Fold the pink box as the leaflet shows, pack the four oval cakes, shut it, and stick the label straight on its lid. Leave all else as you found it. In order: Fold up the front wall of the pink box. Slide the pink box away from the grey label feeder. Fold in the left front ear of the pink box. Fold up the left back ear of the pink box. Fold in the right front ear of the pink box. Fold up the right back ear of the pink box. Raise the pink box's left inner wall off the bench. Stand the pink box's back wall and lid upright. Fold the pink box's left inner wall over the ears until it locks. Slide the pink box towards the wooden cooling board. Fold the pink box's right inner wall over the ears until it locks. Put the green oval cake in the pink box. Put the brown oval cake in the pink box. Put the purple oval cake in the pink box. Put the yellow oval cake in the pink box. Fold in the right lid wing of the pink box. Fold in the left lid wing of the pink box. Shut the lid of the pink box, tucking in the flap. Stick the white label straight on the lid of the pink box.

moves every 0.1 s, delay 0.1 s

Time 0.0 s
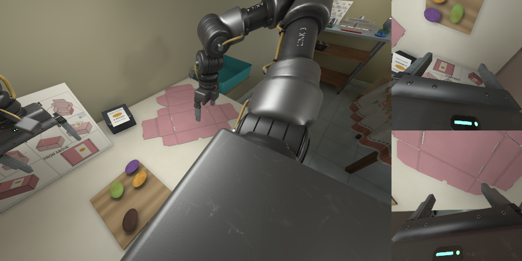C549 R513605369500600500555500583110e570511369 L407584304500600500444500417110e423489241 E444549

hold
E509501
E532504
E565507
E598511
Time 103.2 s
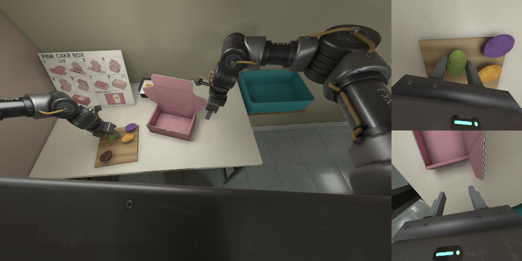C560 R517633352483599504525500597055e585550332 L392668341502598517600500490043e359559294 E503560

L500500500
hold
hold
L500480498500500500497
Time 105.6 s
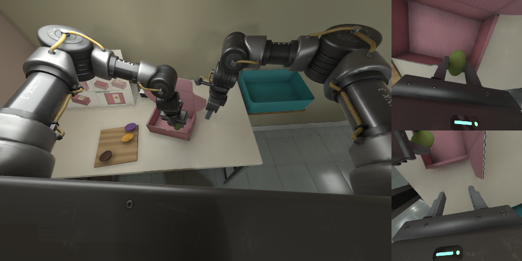C560 R517632352483598504525500597055e585550332 L482655347504599516597500476037e425557338 E503560

L500546505
L500532503
L500517501501500500517
L500506501
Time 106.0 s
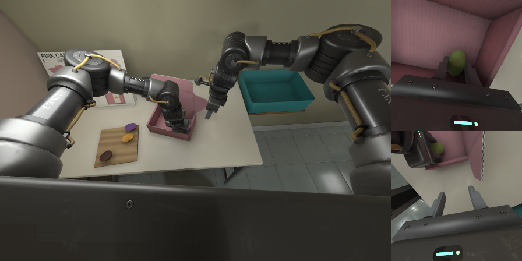C560 R518632352483599504525500597055e585550332 L483669348504599516597500476037e427568337 E503560

L499502500
hold
hold
hold
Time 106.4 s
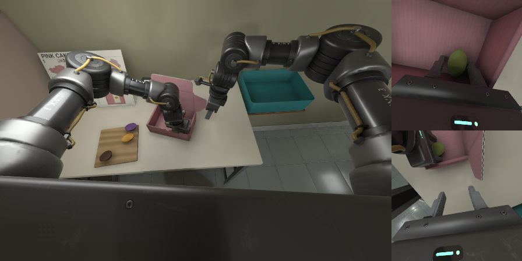C560 R518632352483599504525500597055e585550332 L482669348504598517597500476054e427568337 E503560

hold
hold
L500480498
L498461496500499500500
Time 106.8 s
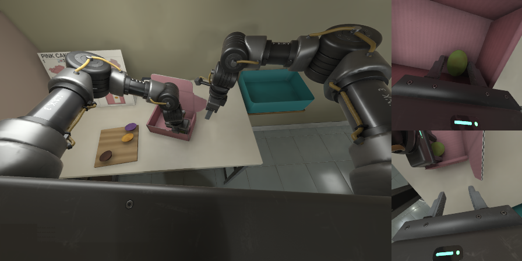C560 R517632352483599504525500597055e585550332 L482666348504598517597500476054e427566337 E503560

L496452493499494499500
L492455491499485498500e486468502
L477467487498472495500e473477497
L463481483497460492507
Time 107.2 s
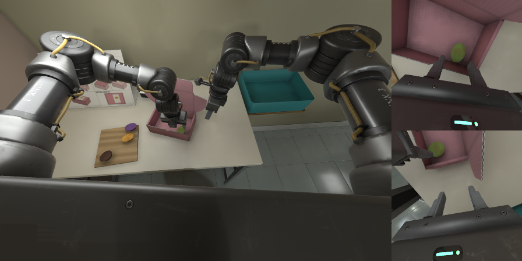C560 R517633352483598504525500597055e585550332 L477649345505598517600495498054e419554337 E503560

L453493480496454491500
L449498480496452491500
L447500479496453492500
L448500478496453492500e442501472
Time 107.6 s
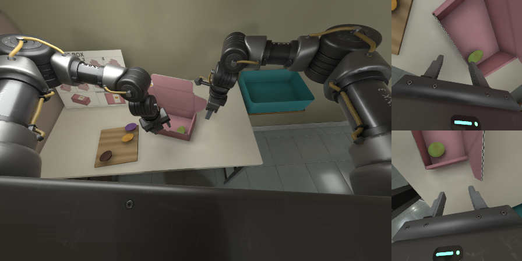C560 R518633352483599504525500597055e586550332 L457647336507599516578485561061e397556329 E503560

L448500478495453492500e443500466
L447500478495453492500e443499460
L447500478495453492500e444499454
L446500478495453492500e446498447
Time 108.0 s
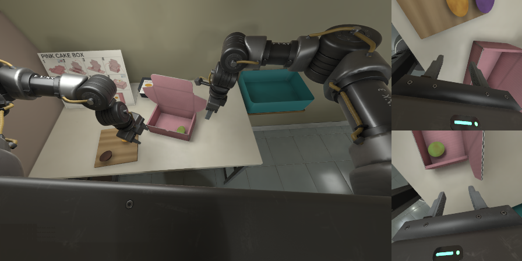C560 R517633352483599504525500597055e585550332 L435647327509599515519484597061e373556312 E503560

L448500478495453492500
L449500479495453492500
L451500480494453492500
L452500480494456493500
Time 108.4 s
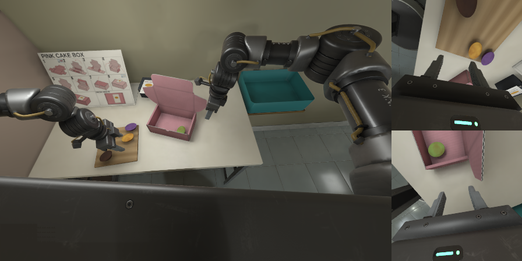C560 R518633352483599504525500597055e585550332 L413647318511598514451493587061e354555287 E503560

L453499481496466495500
L456502482498478497500
L464513486499489498500
L473522491
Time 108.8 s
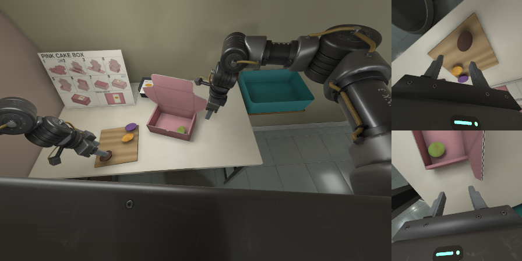C560 R518632352483599504525500597055e585550332 L395649310512598514423500563061e346554264 E503560

L485517496
hold
L500501500
hold
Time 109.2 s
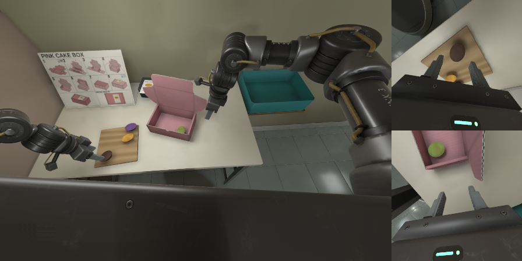C560 R518633352483599504525501597055e585550332 L391653309512598514423500564061e346554261 E503560

L500501500500500501497
L500508501500499501496
L501516501
L502523501500498500500
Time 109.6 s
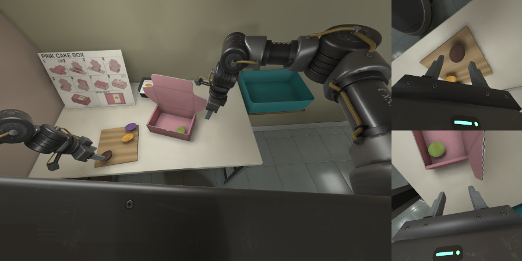C560 R518633352483599504525500597055e585550332 L391656309511598514422500563057e346556264 E503560

L502525502500498500497
L502524502e503506514
L502520503500500499497e505506514
L502511502
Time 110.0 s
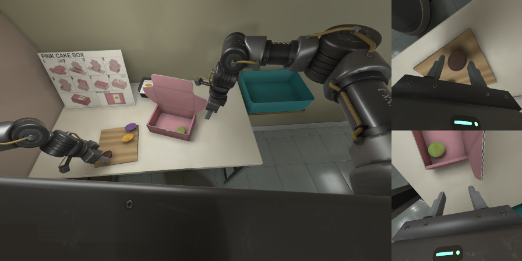C560 R518633352483599504525500597055e585550332 L392667310511598514421500562051e348559269 E503560

L501503500500500500497
hold
L500499500500500500497
hold
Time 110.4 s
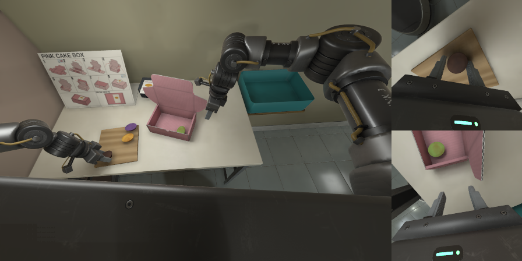C560 R518633352483599504525500597055e585550332 L392668310511598513421500562045e348559270 E503560

L500500500500500500497
hold
hold
L500500500500500500497
hold
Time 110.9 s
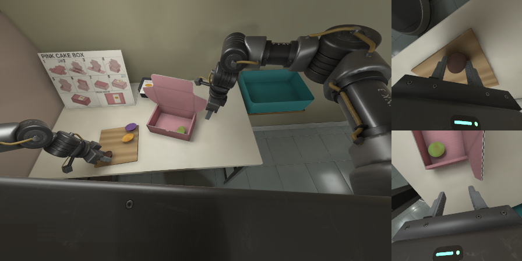C560 R518633352483599504525500597055e585550332 L392668310511598513421500562042e348559270 E503560

hold
hold
L499481498500500500497
L500464498500500500496
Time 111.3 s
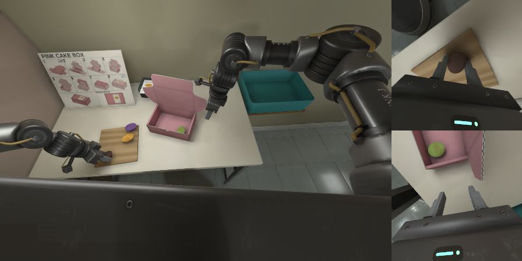C560 R518633352483599504525501597055e585550332 L392665310511598513421501562039e347558268 E503560

L510461503
L523470510500499500500
L534481519500497501500
L540491524500495501500
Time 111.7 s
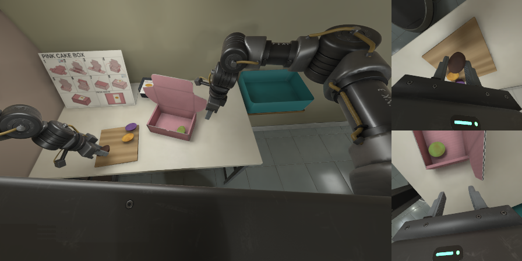C560 R518633353483599504525500597055e585550333 L400652314511598514420500560037e348556273 E503560

L544496526500494500500e524502557
L545496524499494500500e528501558
L546495524499494500500e532500557
L547495525500494500500e537499555
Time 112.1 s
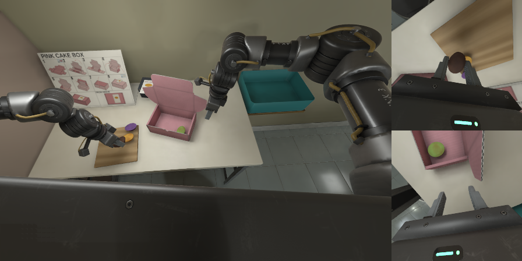C560 R518633352483599504525500597055e585550332 L419650325509599514415500553037e360556296 E503560

L548496526500494500500e541499552
L547496527500494500500e544499547
L548496527500494500500e547497544
L548495527500494500500
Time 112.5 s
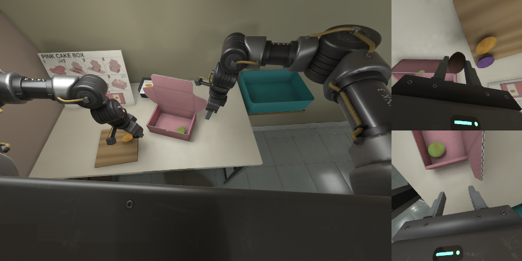C560 R518633352483599504525500597055e585550332 L438649336508599515411500545037e378556317 E503560

L549495526500494500500
L548495526501494500500
L548496526501494500500
L546495526500494500500
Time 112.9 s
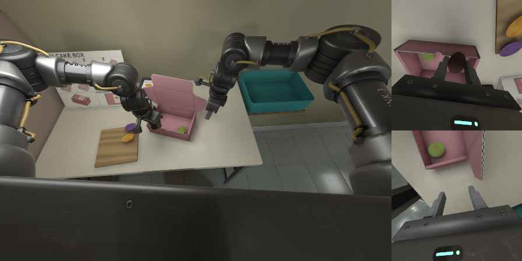C560 R517633352483599504525500597055e585550332 L459647348506599516407500537037e399556330 E503560

L545495525500494499500e548495518
L544497525501494499500
L541503523501494500500
L536512521500494500500
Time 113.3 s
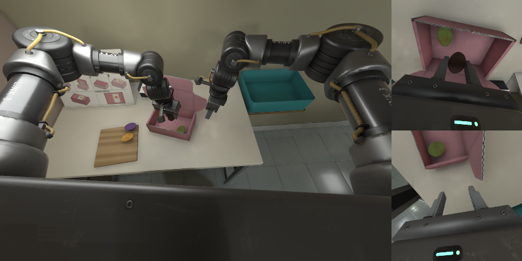C560 R518632352483599504525500597055e585549332 L477645358505599516404500528037e419554337 E503560

L523527515
L510539510
L502545506501500500500
L499544505e509526496
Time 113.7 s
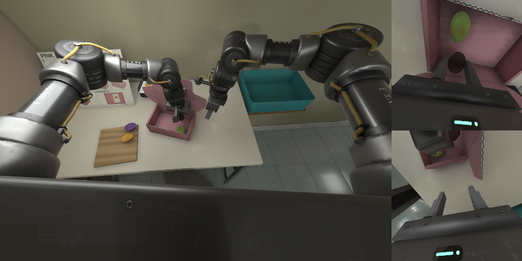C560 R517632352483599504525500597055e585550332 L484659363504599516403500525037e428565337 E503560

L499531503e505518496
L500517501501500500517e502511497
hold
hold
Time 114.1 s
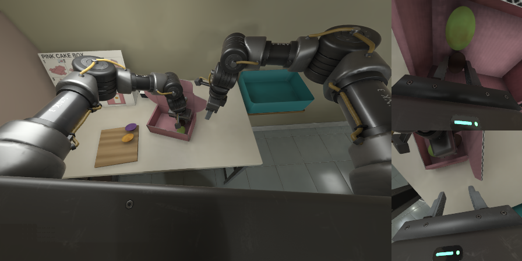C560 R517633352483599504525500597055e585550332 L484669364504598517403500525046e430571336 E503560

L499501500
hold
hold
hold
hold
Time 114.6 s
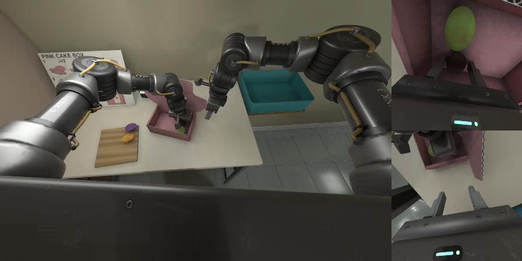C560 R517633352483599504525500597055e585550332 L484670364504598517403500525054e430571336 E503560

hold
L499499500
hold
L499500500
hold
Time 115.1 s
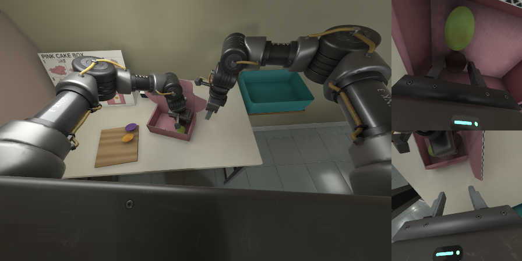C560 R517633352483599504525500597055e585550332 L484670364504598517403500525054e430571336 E503560

hold
L500483497
L499466496500501500500
L498457496500509501500
L496459494499520503524e492466504
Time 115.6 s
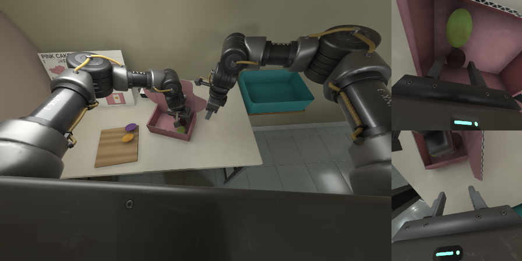C560 R517633352483599504525501597055e585550332 L483661363504598517404500527054e427564337 E503560

L485465494499533506500e486464502
L472474494498542508500e479469499
Re500502500 L461486494498547508500e470476495
L454495494498548507500e465483493
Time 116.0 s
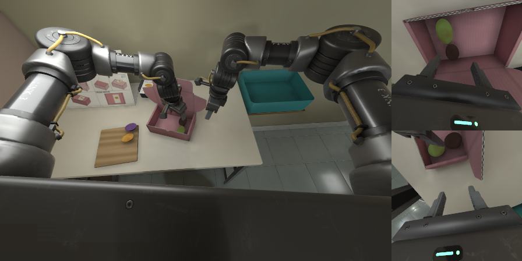C560 R517632352483598504525500597055e585550332 L475647361504599514429493570078e418551337 E503560

L451500494498548506500e463487490
L451500495498547506500e466488489
L451500494497548505500e465487487
L451499495497548505500e466486486
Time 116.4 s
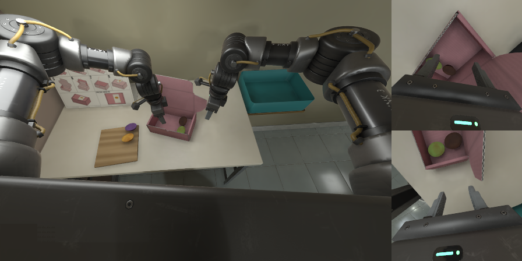C560 R518633352483599504525500597055e585551332 L455646358502600509491492599078e403545332 E503560

L451500494498549504500e469490485
L453500495498549503500e467498483
L453499495497549503500e465505481
L454499495497547503500e470504482
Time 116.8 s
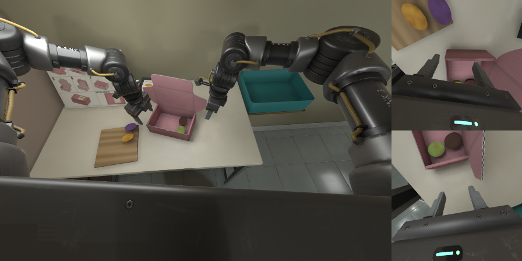C560 R518633352483599504525500597055e585551332 L435646356502600503558496581078e389544325 E503560

L456501495498539502500e473500482
L459503495498528501500e478499484
L467513496499515500500e482507487
L476521497e486518490
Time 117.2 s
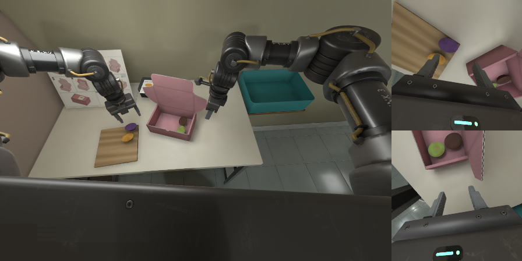C560 R518632352483599504525500597055e585551332 L417647354500600500590500543078e379545318 E503560

L487517498e492516495
L495507500e497506498
Le500501500
hold
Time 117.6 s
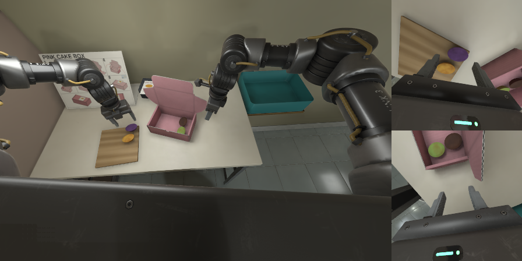C560 R518633352483599504525500597055e586551332 L412654353501600500591500541078e377550316 E503560

L501500500500500501497
L501508500500500500496
L500517501
L500523502500499500500
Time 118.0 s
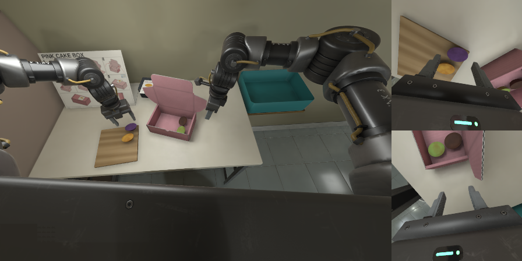C560 R517633352483599504525500597055e585551332 L412655353500600500591500541074e378551317 E503560

L500526501500499501497
L501524501
L501520500500500500497
L500512500
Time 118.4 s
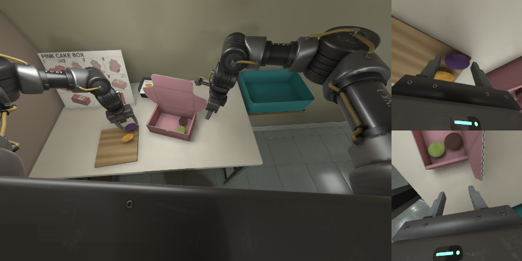C560 R518633352483599504525500597055e585551332 L412666354500600499591501542068e381558319 E503560

L499504499501500500497
L500500500
L500499500500500500497
hold
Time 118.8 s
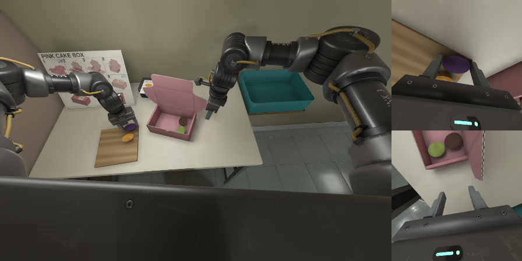C560 R518633352483599504525500597055e585551332 L412668354500600500591500542063e381559319 E503560

L500499500500500500497
hold
L500500500
L500500500500500500497
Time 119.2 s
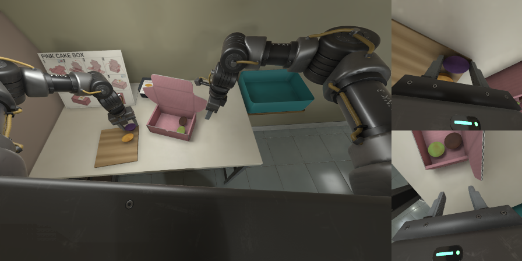C560 R518633352483599504525500597055e585551332 L412668354500600500591500542060e381559319 E503560

hold
hold
hold
L501481500500500500497
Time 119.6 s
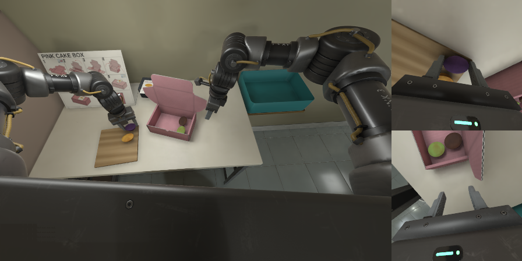C560 R518633352483599504525500597055e585551332 L412668354500600500591500542058e381559319 E503560

L503463500500501500496
L515459499500505500500
L528467496500510500500
Re500500501 L541478496500514500500e520484515
